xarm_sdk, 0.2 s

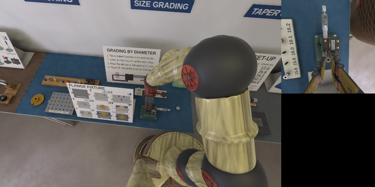R 317 235 123, -15 -2 -99, -98 -16 15, 14. Camera 33 211 941, 40 11 -91, 27 -96 0
arm.set_servo_cartesian([316.9, 235.3, 123.4, 171.2, 0.5, -80.8])
arm.set_gripper_position(93)

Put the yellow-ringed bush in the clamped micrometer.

arm.set_servo_cartesian([320.5, 235.9, 118.5, 171.4, 0.5, -80.9])
arm.set_gripper_position(1)
